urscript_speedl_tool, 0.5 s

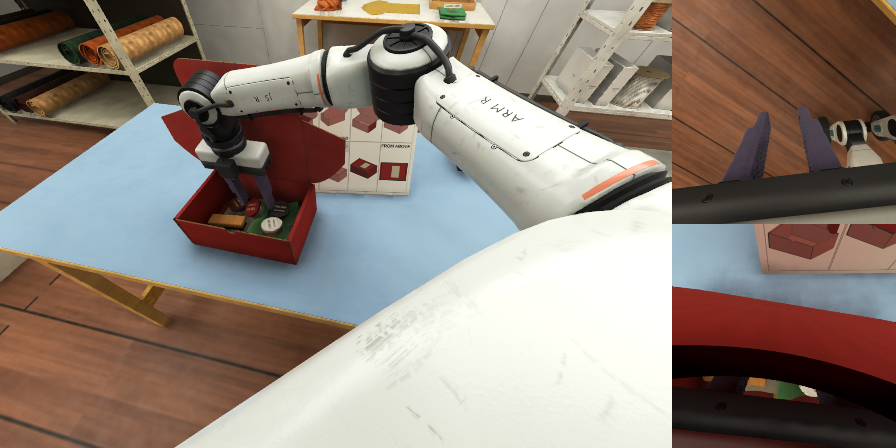R -194 432 420, 3 99 12, 98 -1 -21, 58. L -551 323 18, 0 100 0, 83 0 55, 35. Base. Head -32 52. Camera 490, 0 78 62, 100 0 0

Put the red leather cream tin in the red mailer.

speedl(in_tool([-0.002, 0.002, -0.031, 0.00, 0.00, 0.00]), a=5) # right
rq_move(141) # right
speedl(in_tool([0.000, 0.000, 0.000, 0.00, 0.00, 0.00]), a=5) # left
rq_move(184) # left
set_base([0.000, 0.000, 0.000])
set_head([0.00, 0.00])
